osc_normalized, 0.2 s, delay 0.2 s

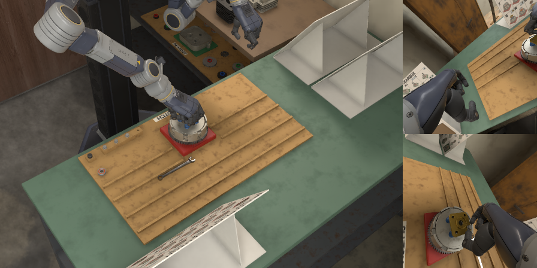R 461 -51 107, 2 2 -100, 68 73 3, 9, tips 18 30 106, 18 64 108, 6 43 74, -10 40 66, -22 39 60. L 362 258 203, 0 0 -100, -100 0 0, 24, tips 16 -20 106, 16 -74 108, 6 -44 74, -10 -40 66, -22 -39 59. Base. Camera 1306 -699 1303, -49 42 -76, 61 79 3

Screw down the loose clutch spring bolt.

[-0.002, 0.012, 0.005, -0.002, 0.010, 0.522, 0.82, 0.000, 0.000, 0.000, 0.000, 0.000, 0.000, 0.000, 0.000, 0.000, 0.000, 0.000, 0.000, 0.000, 0.000, 0.000, 0.000, 0.002, -0.001, 0.000, 0.000, 0.000, 0.49, 0.000, 0.000, 0.000, 0.000, 0.000, 0.000, 0.000, 0.000, 0.000, 0.000, 0.000, 0.000, 0.000, 0.000, 0.000, 0.000, 0.000, 0.000]
